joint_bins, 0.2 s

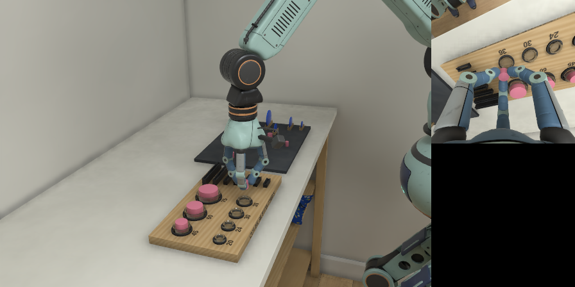R joints -36 33 100 -9 41 3, 393 304 73, 0 -1 -100, 77 64 -1, 16, tips 0 -15 146, 15 8 146, -14 8 147. Torso joints 256. Base. Camera 122 1093 504, 36 -85 -38, -93 -38 -4

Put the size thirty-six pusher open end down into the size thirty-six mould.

126 132 127 127 125 131 2 128 128 128 128 128 128 128 128 128 128 128 128 128
